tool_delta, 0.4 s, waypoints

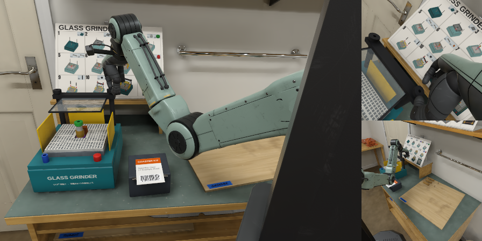R -227 285 790, -2 100 5, -46 -5 88, 20, tips 23 28 129, 23 83 131, 8 53 89, -13 48 80. Base. Camera 509, 2 44 90, 100 -5 0

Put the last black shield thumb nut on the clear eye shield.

R511501500500500500497t500503499i500501499m500500500r500500500 B500500500
